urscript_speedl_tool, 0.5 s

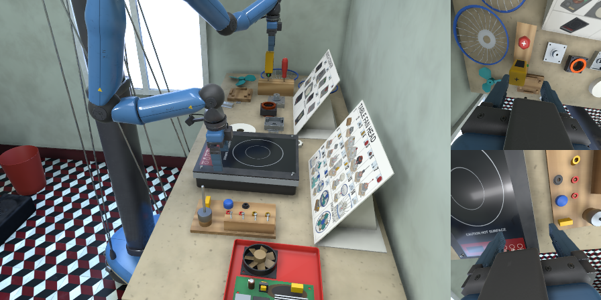R -29 612 930, 9 99 9, -18 10 -98, 94. L 222 480 1744, 1 100 0, -18 0 -98, 68. Base. Camera 742, -1 53 85, 100 3 0

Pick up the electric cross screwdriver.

speedl(in_tool([0.000, 0.000, 0.000, 0.00, 0.00, 0.00]), a=5) # right
rq_move(0) # right
speedl(in_tool([-0.020, -0.029, 0.021, -0.01, -0.01, 0.00]), a=5) # left
rq_move(71) # left
set_base([0.000, 0.000, 0.000])
